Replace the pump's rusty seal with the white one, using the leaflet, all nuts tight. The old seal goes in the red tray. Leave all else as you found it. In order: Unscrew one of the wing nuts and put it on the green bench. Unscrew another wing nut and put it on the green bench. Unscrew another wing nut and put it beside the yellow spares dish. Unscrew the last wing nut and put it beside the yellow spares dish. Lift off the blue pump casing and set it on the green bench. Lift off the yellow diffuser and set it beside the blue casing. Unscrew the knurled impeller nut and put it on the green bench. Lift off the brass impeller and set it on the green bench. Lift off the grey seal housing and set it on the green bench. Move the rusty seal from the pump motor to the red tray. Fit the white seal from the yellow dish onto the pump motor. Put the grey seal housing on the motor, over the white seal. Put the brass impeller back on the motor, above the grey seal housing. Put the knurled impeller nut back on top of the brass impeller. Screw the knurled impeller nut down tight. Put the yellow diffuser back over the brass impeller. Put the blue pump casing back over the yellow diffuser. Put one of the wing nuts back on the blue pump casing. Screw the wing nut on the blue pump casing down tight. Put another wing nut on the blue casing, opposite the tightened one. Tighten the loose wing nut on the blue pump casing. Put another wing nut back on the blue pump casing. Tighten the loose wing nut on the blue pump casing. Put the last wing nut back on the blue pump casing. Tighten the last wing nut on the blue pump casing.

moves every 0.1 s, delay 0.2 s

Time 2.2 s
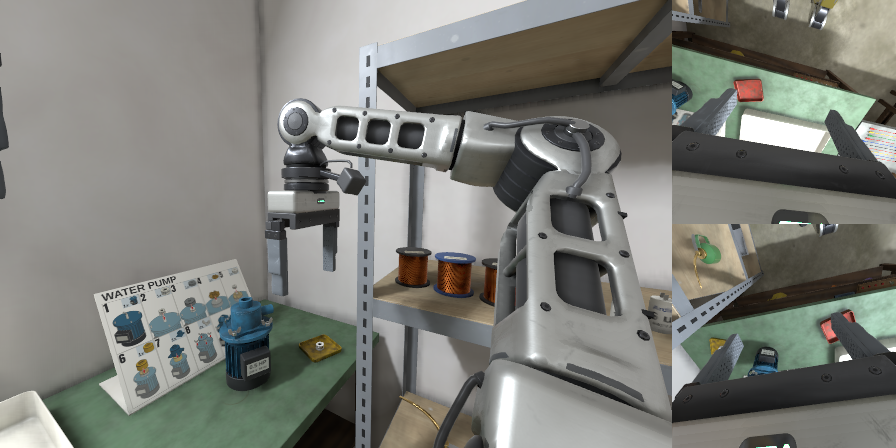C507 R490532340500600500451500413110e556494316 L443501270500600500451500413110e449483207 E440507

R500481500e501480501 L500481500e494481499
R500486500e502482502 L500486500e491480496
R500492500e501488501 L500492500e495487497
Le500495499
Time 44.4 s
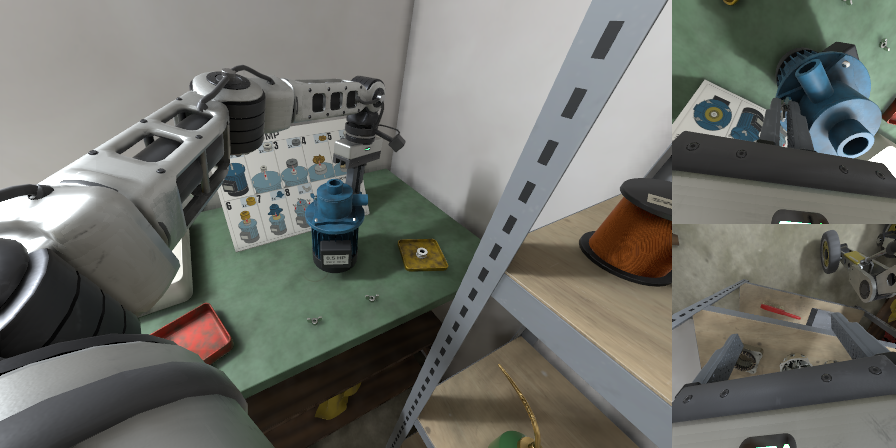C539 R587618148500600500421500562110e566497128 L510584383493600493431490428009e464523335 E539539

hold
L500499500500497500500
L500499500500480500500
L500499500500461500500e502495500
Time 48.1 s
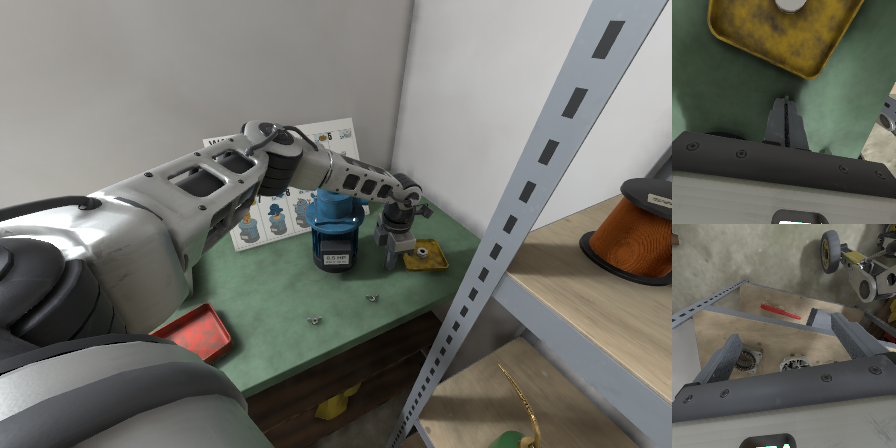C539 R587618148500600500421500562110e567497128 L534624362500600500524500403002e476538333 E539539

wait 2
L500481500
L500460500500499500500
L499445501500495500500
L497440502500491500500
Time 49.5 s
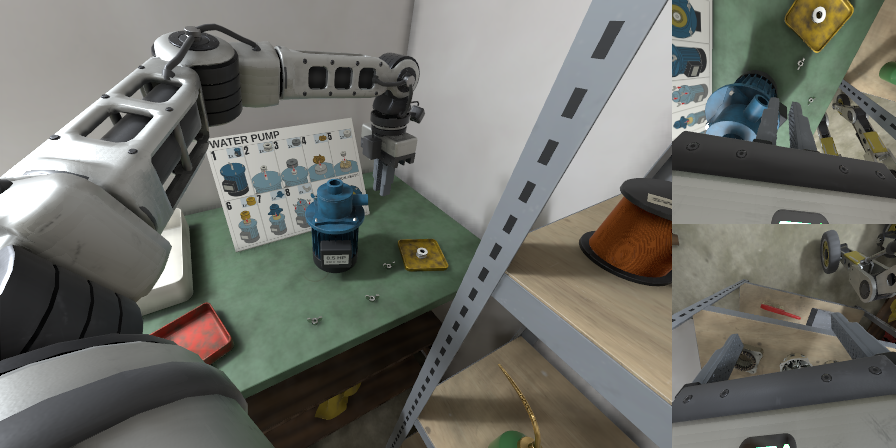C539 R587618148500600500421500562110e567497128 L522570370500600500550500413014e459512334 E539539

L445501535500489501500
L447511533500489501500
L456519527500490500500
L468521519500492500500
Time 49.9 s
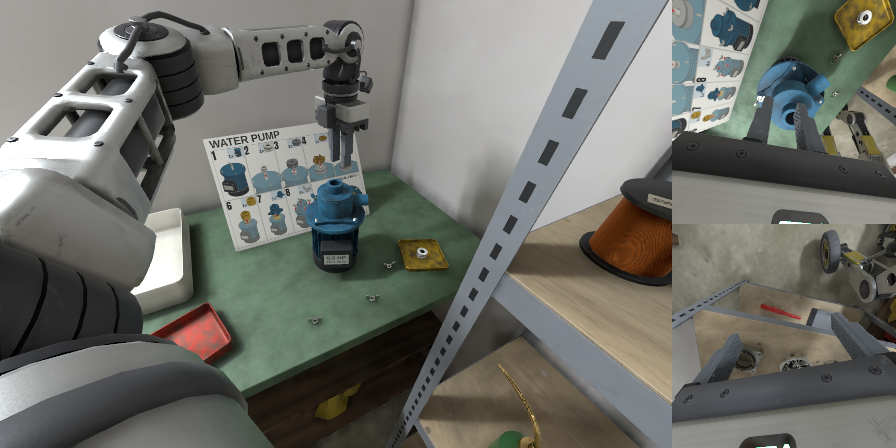C539 R587618148500600500421500562110e567497128 L500563383500600500564500423027e448512333 E539539

L483517510
L495511503
L500506500
hold
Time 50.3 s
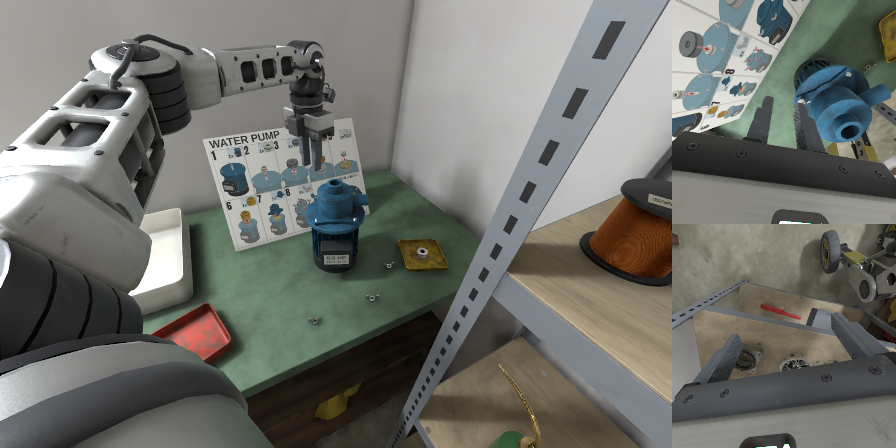C539 R587618148500600500421500562110e567497128 L485571392500600499572499431027e443516333 E539539

hold
hold
L500513500500499500500
L500527499500498500500
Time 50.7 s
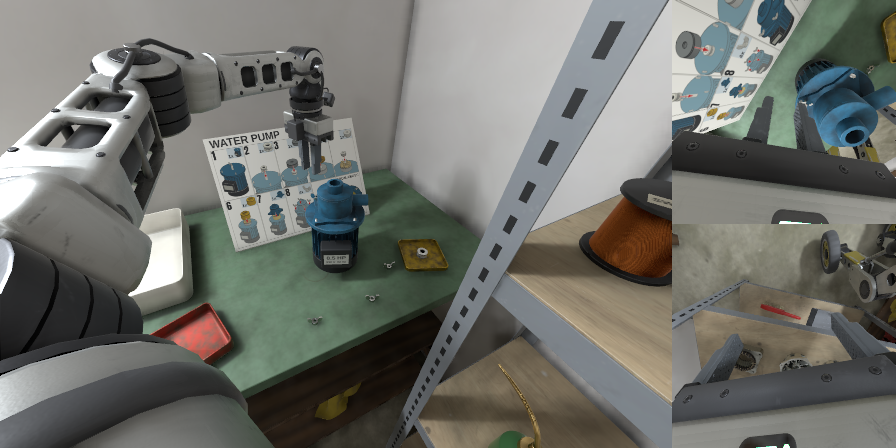C539 R587618148500600500421500562110e567497128 L485573392500600500572500431027e443517333 E539539

L499529499
L498522498
L493512491e488499497
L487504483e476496493
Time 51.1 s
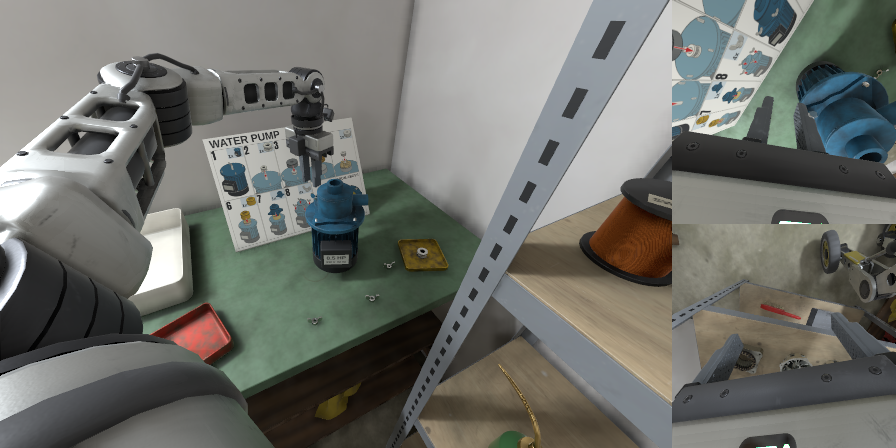C539 R587618148500600500421500562110e567497128 L485582391500600500573500432027e443520333 E539539

L487500479499500498500
L491501479496500496500
L506501483493500493500
L519501489492500492500
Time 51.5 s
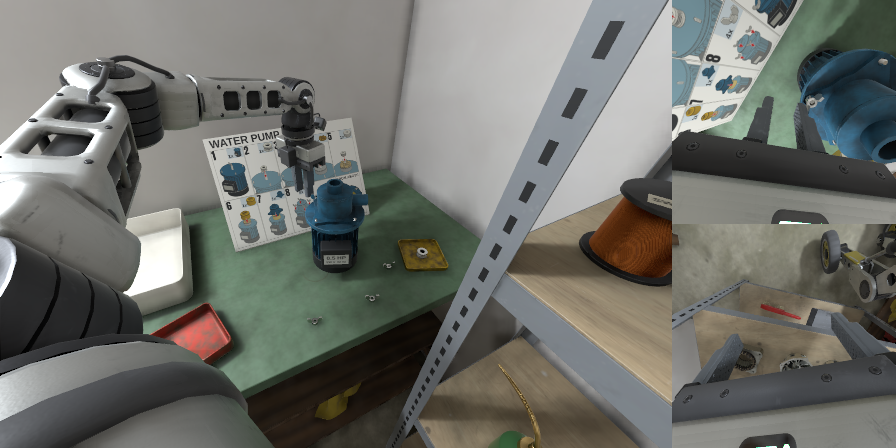C539 R587618148500600500421500562110e567497128 L480585384502600499573498432027e434520331 E539539

L523501501494500494500
L519500512
L516499520501500501500
L511498524504500503500
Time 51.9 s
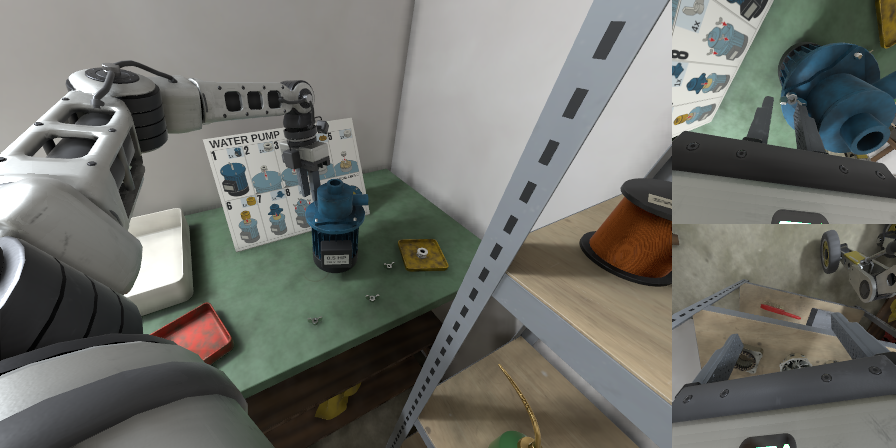C539 R587618149500600500421500562110e567497128 L486585382510599489573485433027e435521331 E539539

L495499520507500507500
L480498514509500509500
L476498499506500506500
L481500485
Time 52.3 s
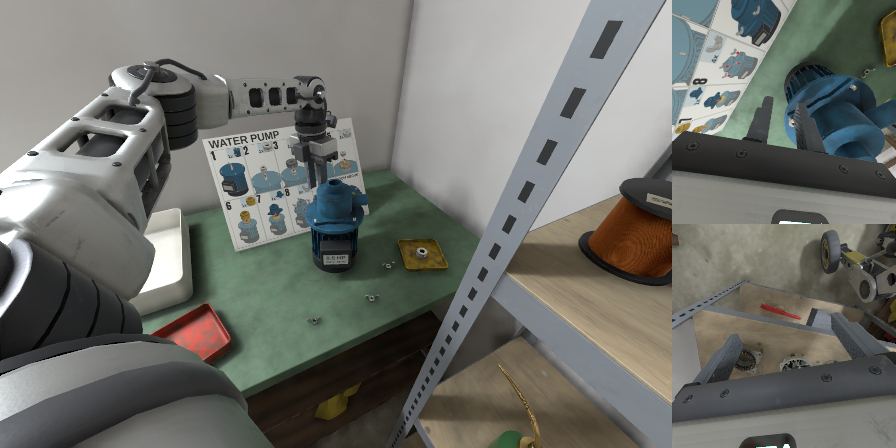C539 R587618148500600500421500562110e566497128 L487584390503600497573495432027e444521334 E539539

L487500478498500499500
L492501478496500497500
L507501483494500493500
L519502489492500491500
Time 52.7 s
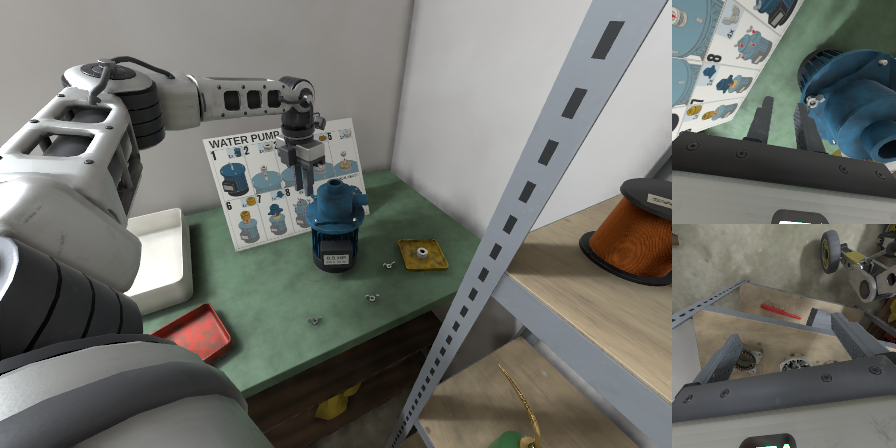C539 R587618148500600500421500562110e567497128 L480584384501600498574498432027e434520331 E539539

L522501501494500494500
L520500512
L516499520501500500500
L512499524504500502500e529497508
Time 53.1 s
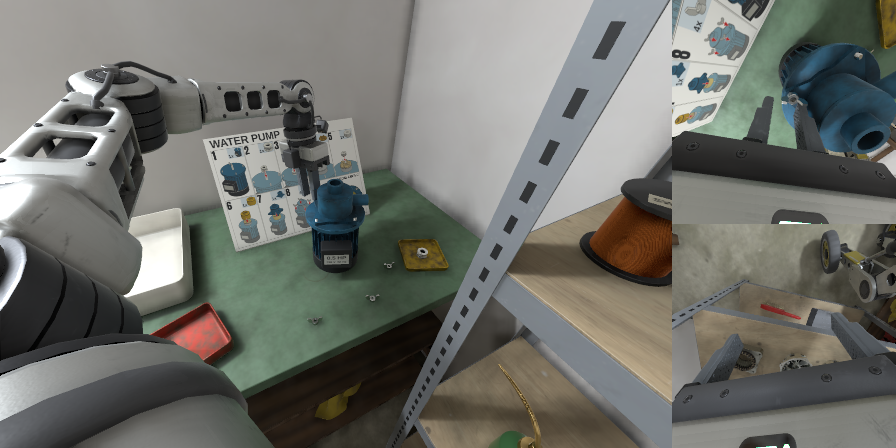C539 R587618149500600500421500562110e567497128 L486585382510599489573486433027e435522331 E539539

L496499520506500507500
L481497514509500509500
L476498499506500506500
L481499484
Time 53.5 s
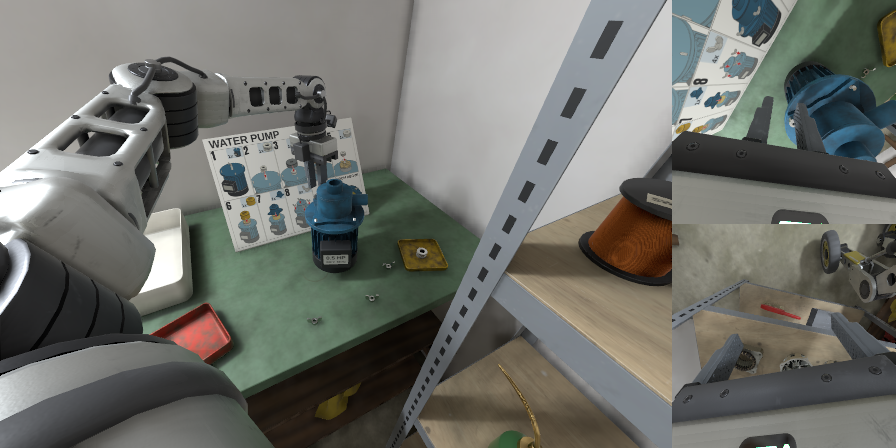C539 R587618148500600500421500562110e566497128 L487584390504600496574495432027e445521334 E539539

L487500478499500499500
L492501478496500497500
L506501483493500493500
L519502489492500491500
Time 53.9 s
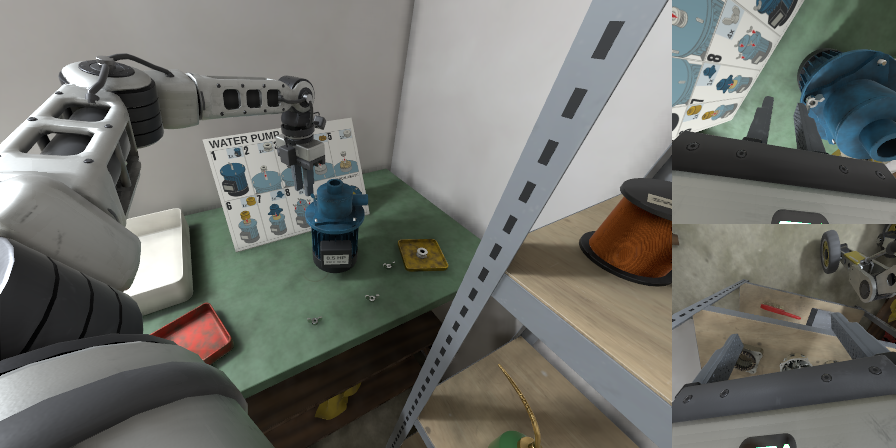C539 R587618148500600500421500562110e567497128 L480584384502600499574498433027e434519331 E539539

L523501501494501494500
L520500512
L516499520501500501500
L512499524504499503500
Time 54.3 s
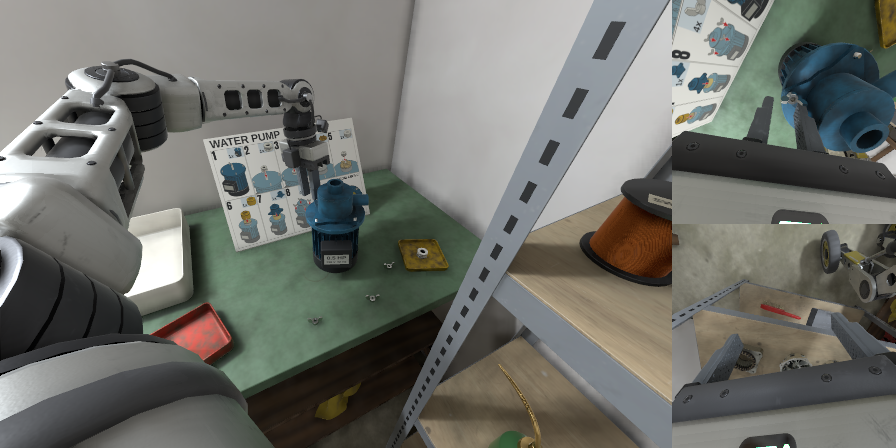C539 R587618149500600500421500562110e567497128 L486585382510599489573485433027e435521331 E539539

L496499520507500506500
L481498513509500508500
L476498499506500506500e480492494
L480500485
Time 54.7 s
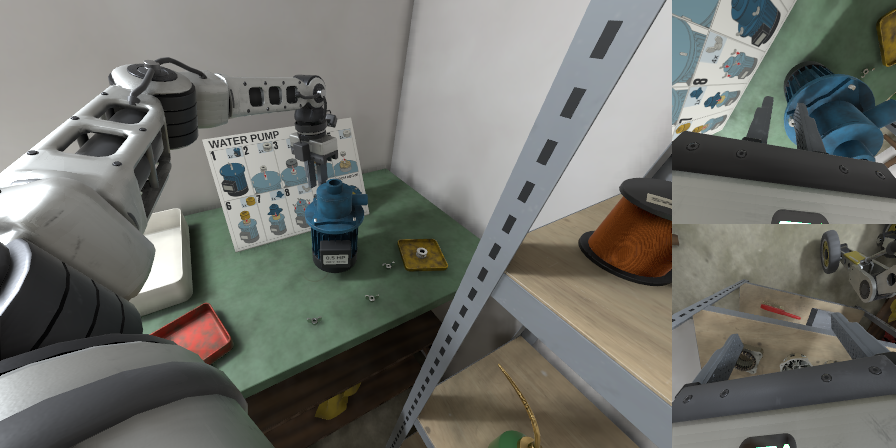C539 R587618148500600500421500562110e566497128 L487584390504600496573494432027e444521334 E539539

L486500478499500499500
L491501478496500497500
L506501483493500494500
L519501489491500492500
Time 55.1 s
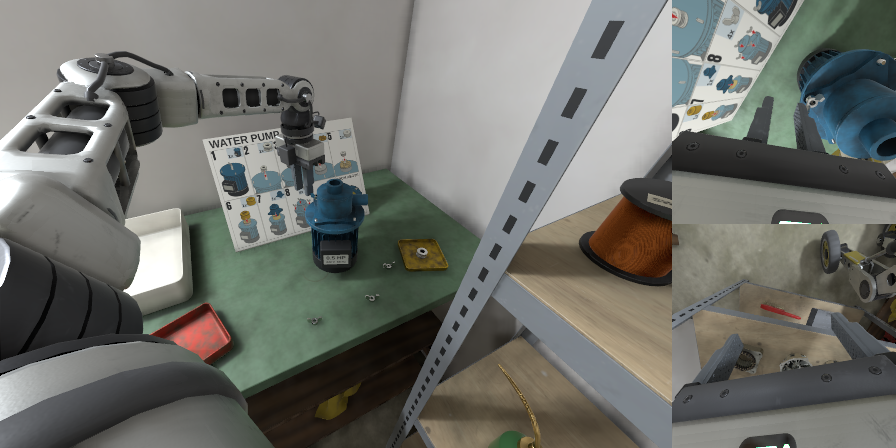C539 R587618149500600500421500562110e567497128 L480584384502600499574498432027e434519331 E539539

L522501499494500494500
L517500508
L510500508
L505499505501500499490
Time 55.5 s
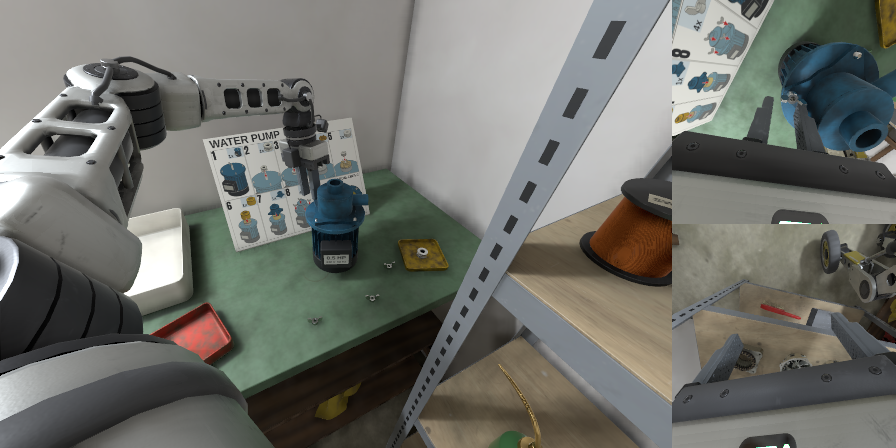C539 R587618148500600500421500562110e567497128 L486584382510599489573485433027e435520331 E539539

hold
hold
hold
hold
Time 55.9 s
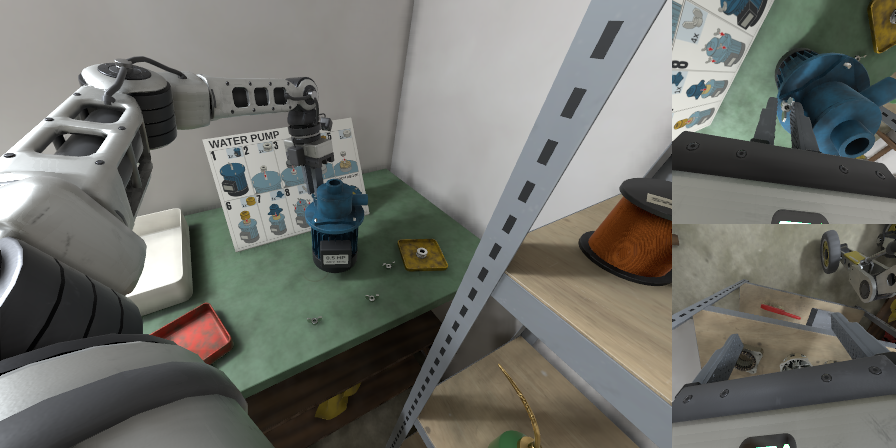C539 R587618148500600500421500562110e567497128 L488584383511599490573485433017e438520332 E539539

L501500499
L502499498500500500492
L502499498
hold
hold
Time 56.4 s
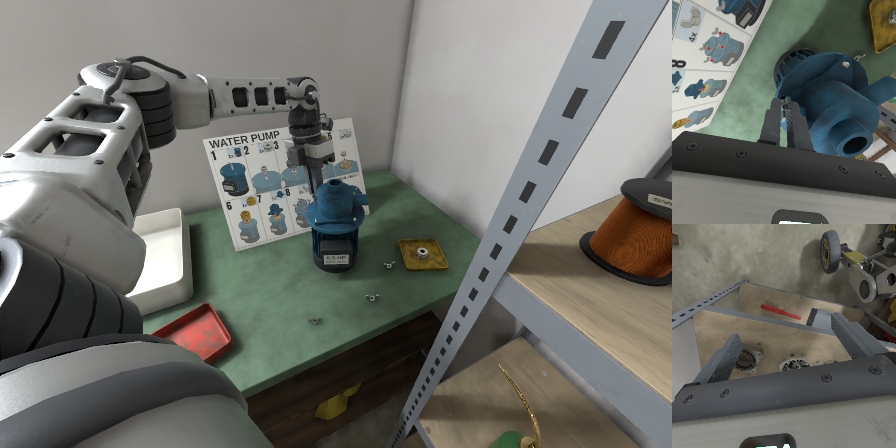C539 R587618148500600500421500562110e567497128 L488584382511599490573485433009e438520332 E539539

L500500500501500501500
L501500500506500506500
L501499500510500511491
L500499500507500508500
L499499500502496503500
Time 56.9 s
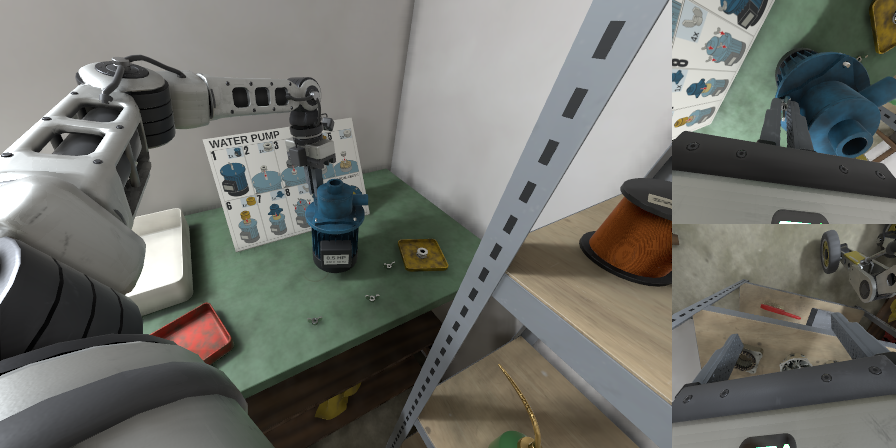C539 R587618148500600500421500562110e567497128 L488584382507600493573490433009e438519332 E539539

L499499500500475500500e501496500
L499499500500453500500
L500499500500443501500
L500499500500441500500
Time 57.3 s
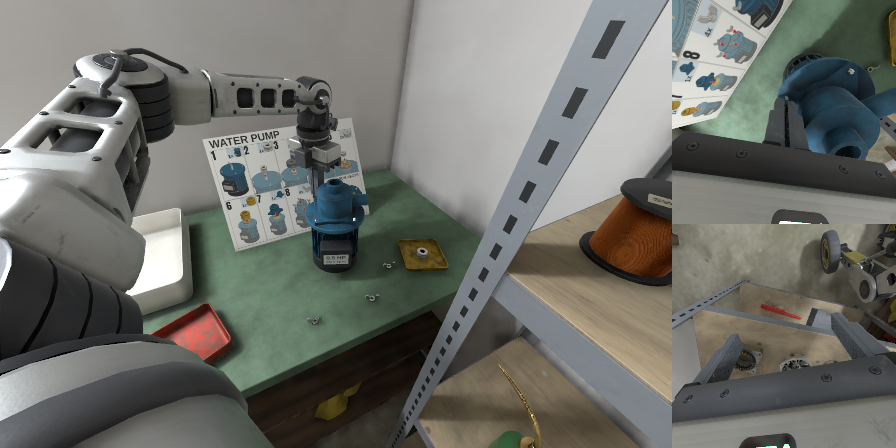C539 R587618148500600500421500562110e567497128 L489584382500600500583500444002e438518331 E539539

L500499500500440500500e502495500
L500499500500440500500
L500499500500440500500e499502500
L500499500500440500500
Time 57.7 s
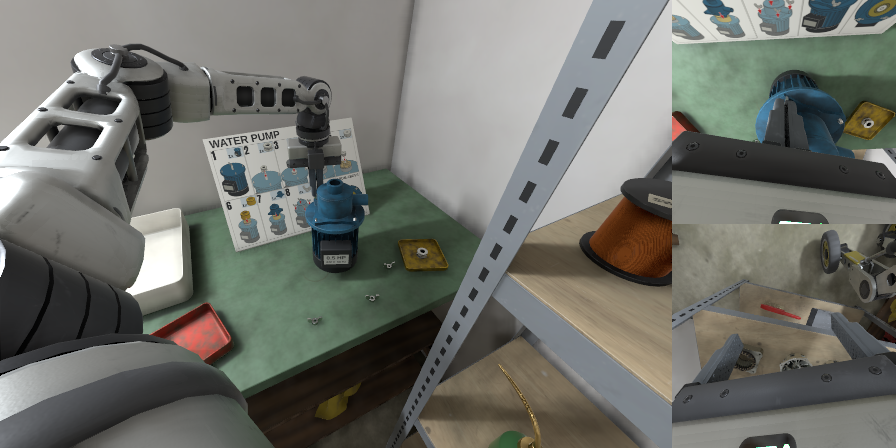C539 R587618148500600500421500562110e567497128 L488584382500600500596500527002e439516331 E539539

L500499500500440500500
L501499500500441500500
L501498500500441500500
L501496500500444500500
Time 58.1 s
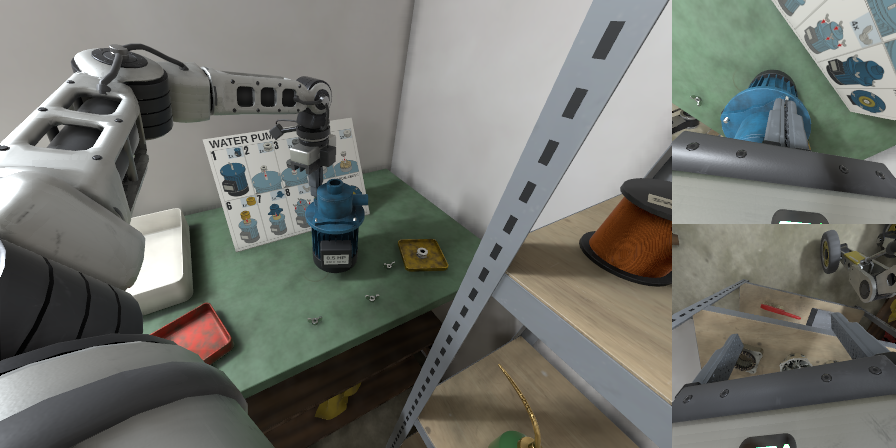C539 R587618148500600500421500562110e567497128 L488584382500600500539500592002e438517331 E539539

L501496501500465500500
L500499500500487500500
L499501500
hold
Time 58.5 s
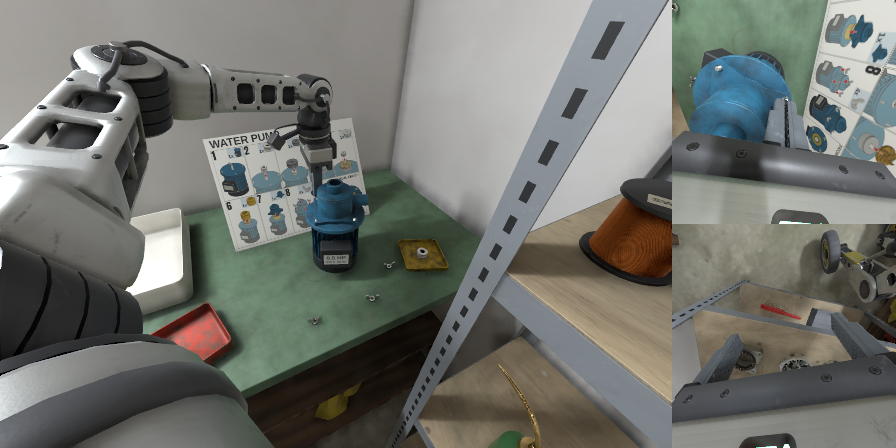C539 R587618148500600500421500562110e567497128 L489583382500600500467500594002e439516332 E539539

L500497500
L500484500e500491498
L501469499500502500500
L508457495500511500500
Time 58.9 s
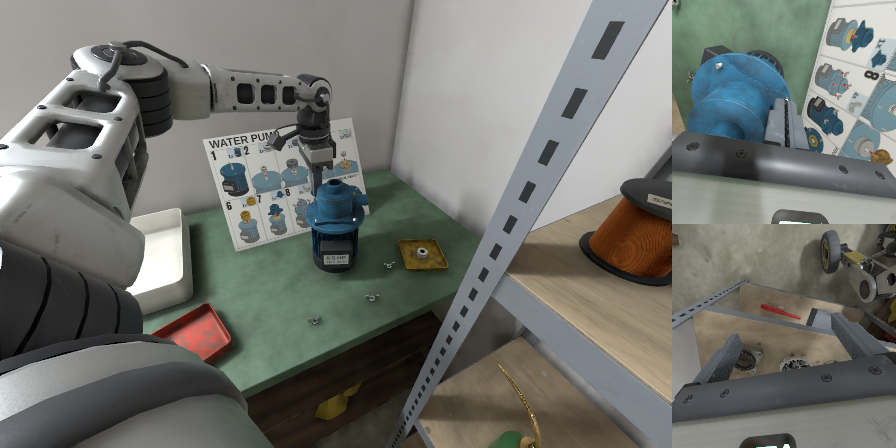C539 R587618148500600500421500562110e567497128 L488582382500600500465500594002e439516331 E539539

L518454489500520500500
L534466480500525500500
L546484473500527500500
L552504470499528500500
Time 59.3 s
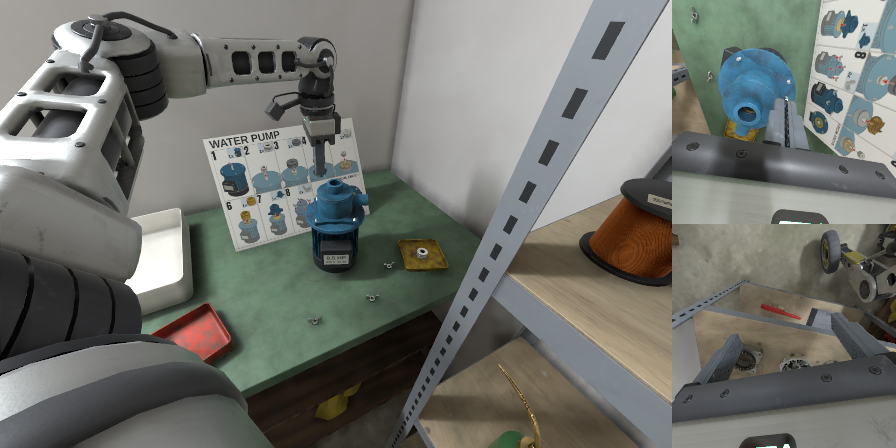C539 R587618148500600500421500562110e567497128 L492566380500600500480500598002e440510330 E539539

L552518469499528500500e531499504
L549528471500527500500
L546534473500527499500
L542541475500527499500
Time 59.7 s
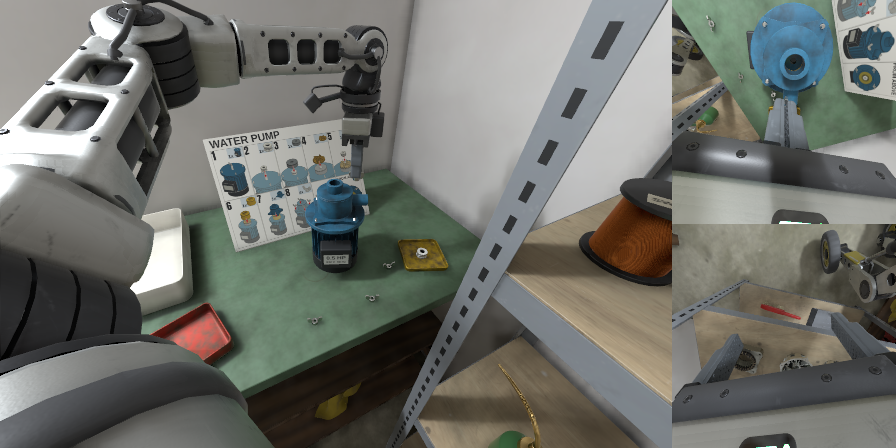C539 R587618148500600500421500562110e567497128 L513565368500600500521501598002e451507332 E539539

L539546477500527500500
L534551480500528500500
L529554483500528499500
L523557486500527499500
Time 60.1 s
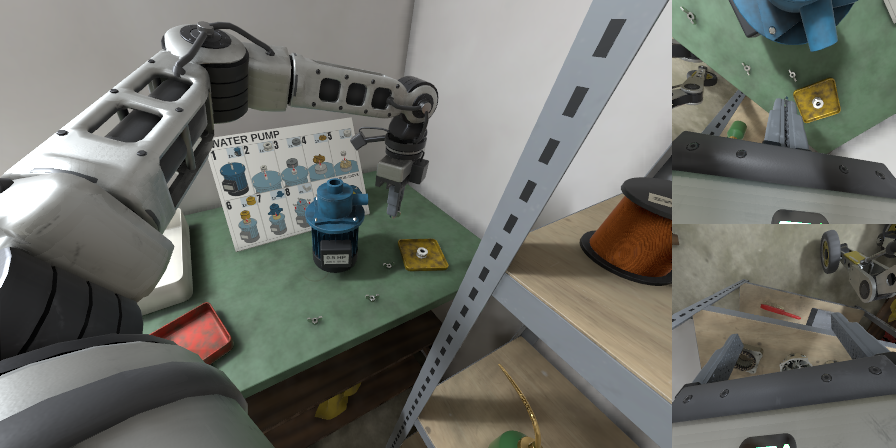C539 R587618148500600500421500562110e567496128 L532582357499600500558501581002e466513334 E539539

L518559489501526499500
L512557494501525499500
L506550497500521499500
L502536499500512500500
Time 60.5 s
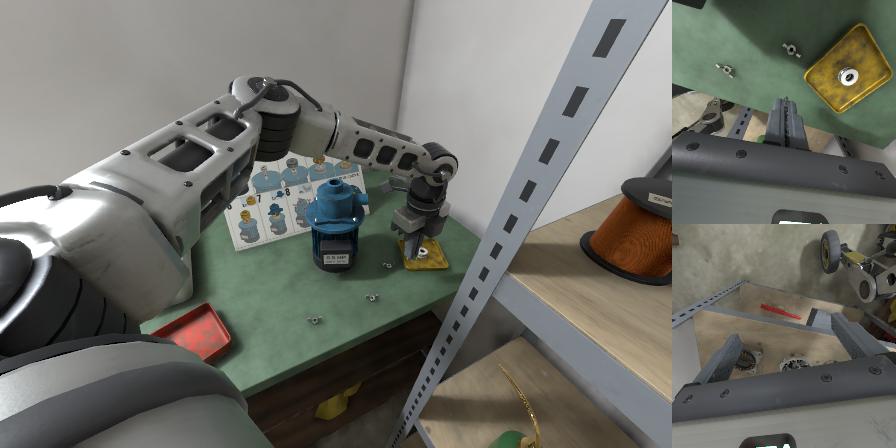C539 R587618148500600500421500562110e566496128 L543607351499600500586501551002e478526333 E539539

L500521501
L500509501
L499503500500500500512
hold
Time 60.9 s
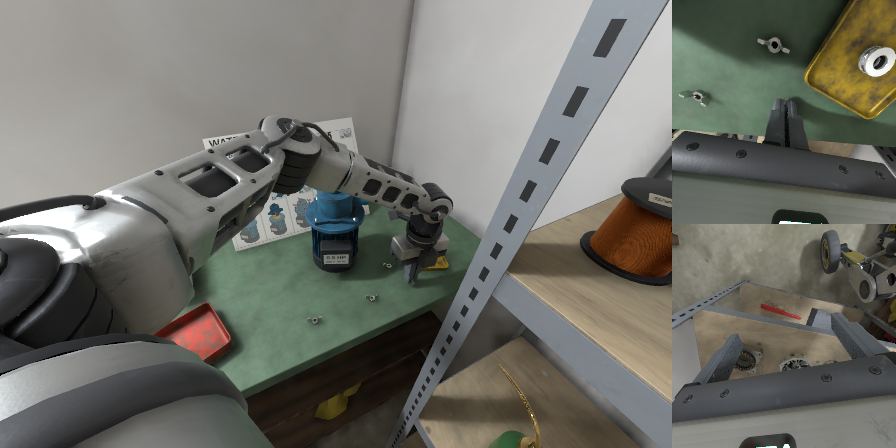C539 R587618148500600500421500562110e566496128 L545623350500600500595500532002e483536332 E539539

hold
hold
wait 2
L500481500e497485502
L500461501500498500500
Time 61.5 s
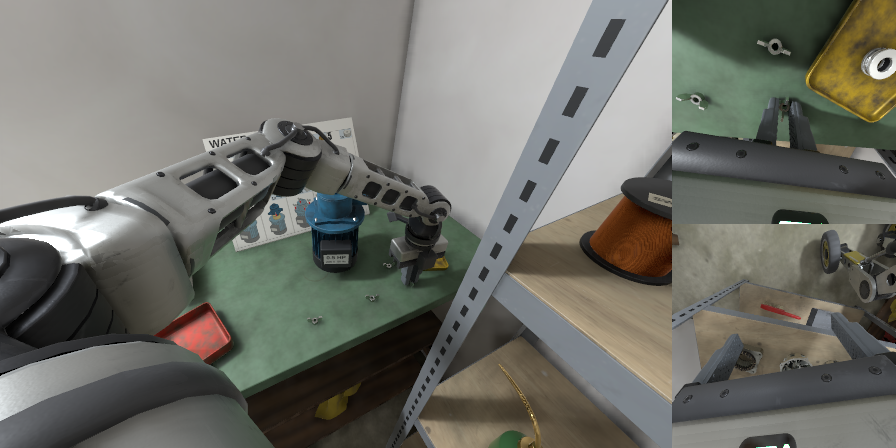C539 R587618148500600500421500562110e567496128 L544624350500600500595500532014e483537332 E539539

L496447503500488500500
L489442505500476500500
L480441510500470500500
L472444514500468500500
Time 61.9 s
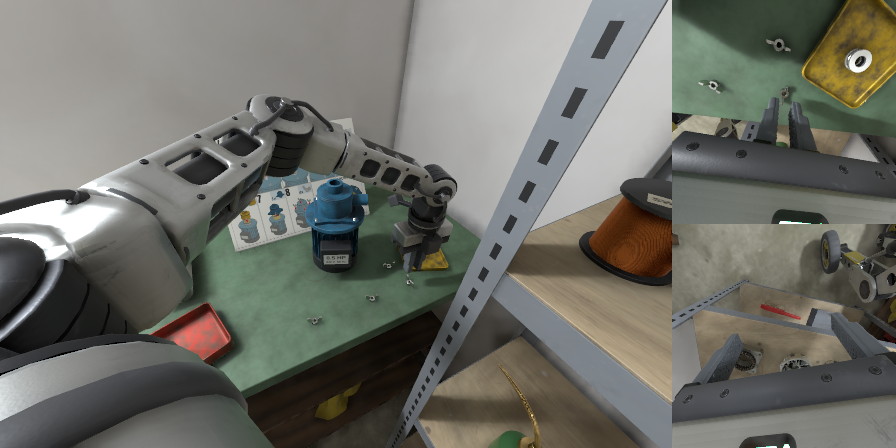C539 R587618148500600500421500562110e567497128 L544610350500600500592500539014e479528333 E539539

L466449518500468500500
L461453520499469500540
L456457522499469501540
L454461523499469501540e464483494
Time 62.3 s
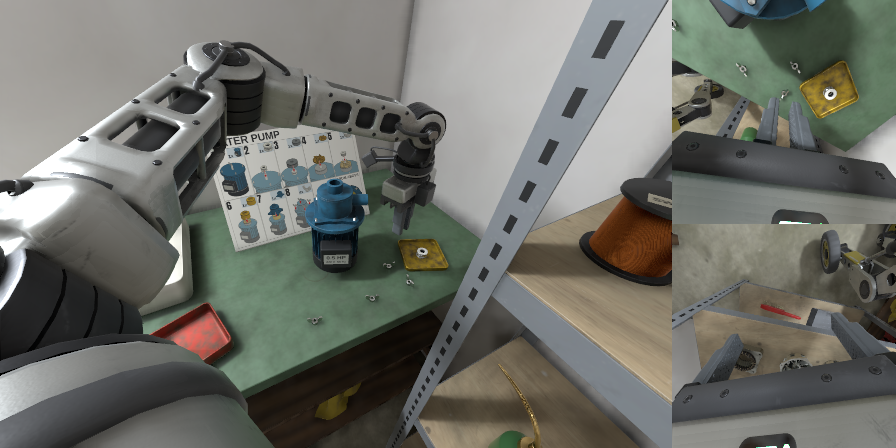C539 R587618148500600500421500562110e567497128 L533586356501600501565499576014e465515334 E539539

L452466525500469500540
L452471525500470500540
L459482521500476501514
L471493515500483501500
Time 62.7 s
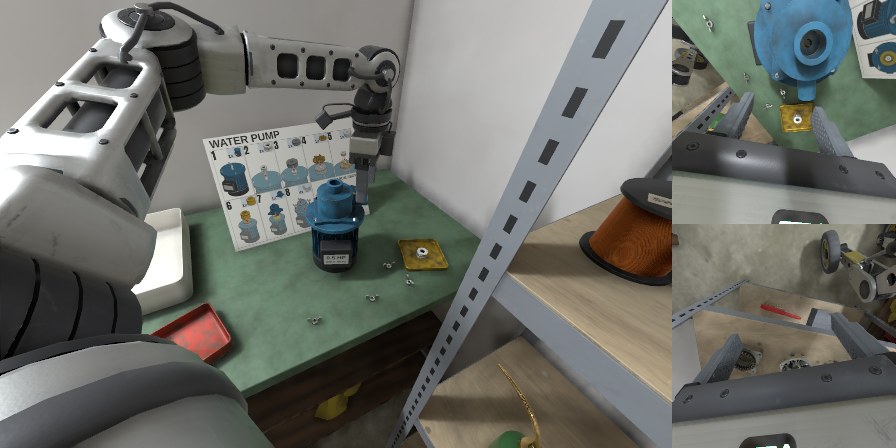C539 R587618148500600500421500562110e567497128 L513568366501600500523500597086e449508332 E539539

L485503508500491501500
L495507503
L500506500500500500500
hold
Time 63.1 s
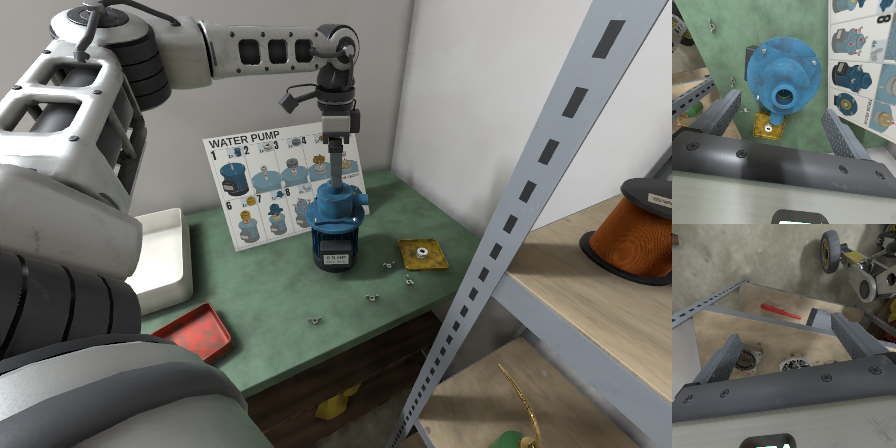C539 R587618148500600500421500562110e567497128 L500564372500600500496500600100e441508330 E539539

hold
hold
L500513500
L500526499
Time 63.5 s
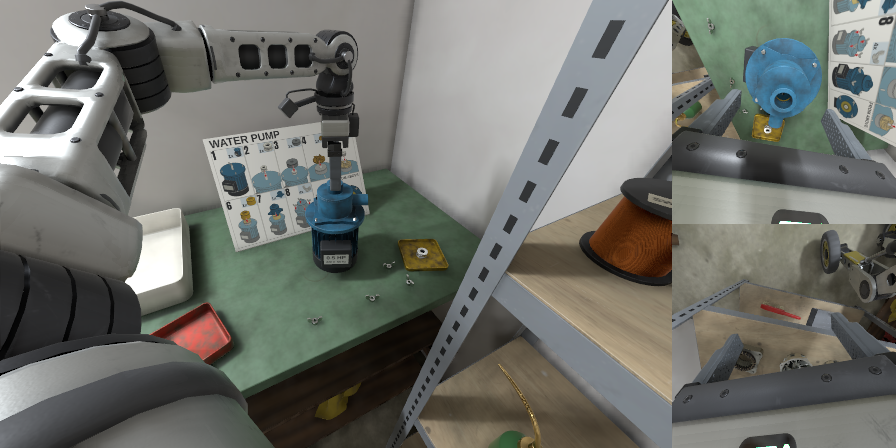C539 R587618148500600500421500562110e567497128 L499566372500600500496500600100e441509330 E539539

L499533499
L500533500500501500500
L500527500
L500519500
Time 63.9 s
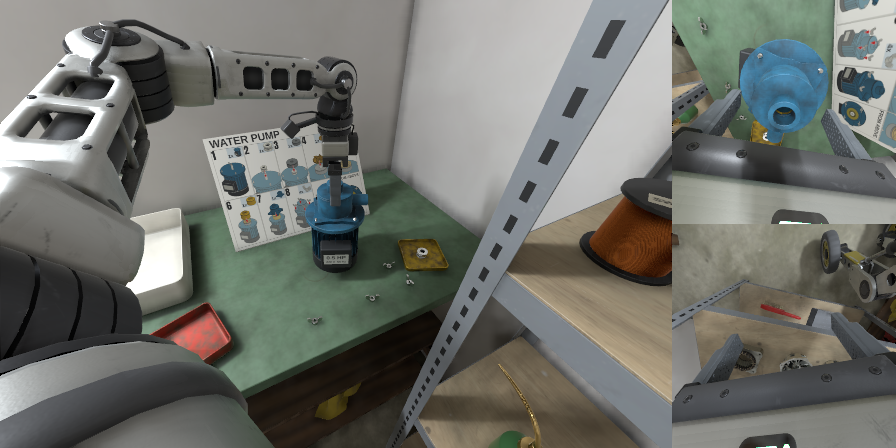C539 R587618148500600500421500562110e567497128 L499576372500600500496500600100e440512331 E539539

L500509500
L500503500
hold
L500500500500500500460
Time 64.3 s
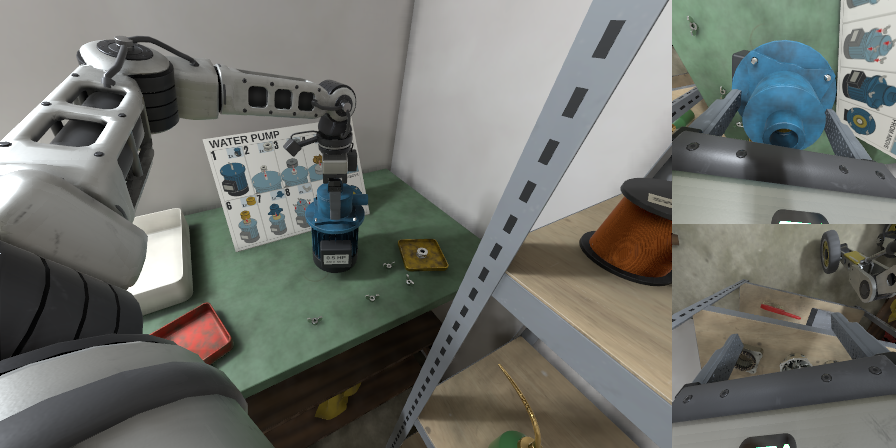C539 R587618148500600500421500562110e567497128 L499583372500600500497500600100e441515332 E539539

L500500500500500500460
L500500500500500500460
L500500500500500500490
L500500500500500500490
L500500500500500500490
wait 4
L500486500e500491498
L500471500
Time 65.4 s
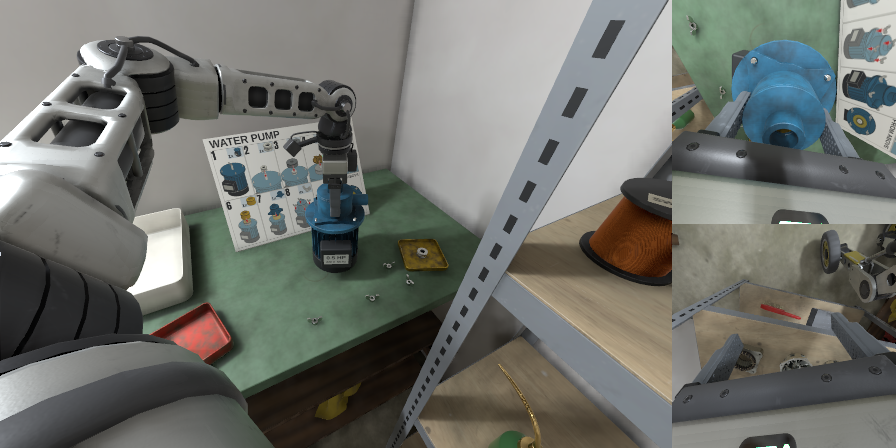C539 R587618148500600500421500562110e567497128 L499583372500600500497500600080e441515332 E539539

L501461500
L498460499
L485463497
L469469493
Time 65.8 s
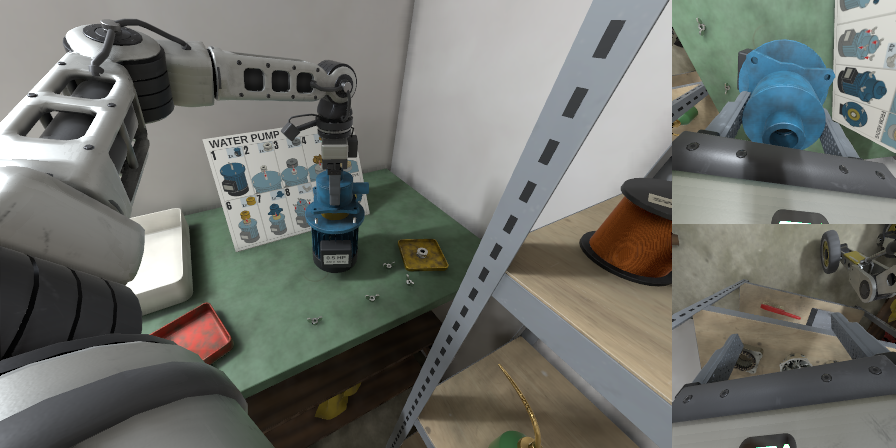C539 R587618148500600500421500562110e567497128 L499574372500600500497500600080e441511331 E539539

L452479490
L441492487
L442514487
L449535489
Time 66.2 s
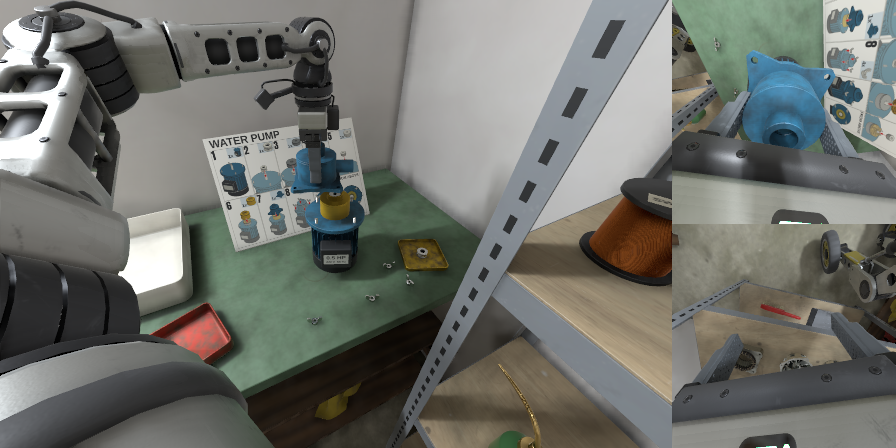C539 R587618148500600500421500562110e567497128 L487561369500600500497500600080e429510326 E539539

L461551492
L472559494
L482563495
L488565497
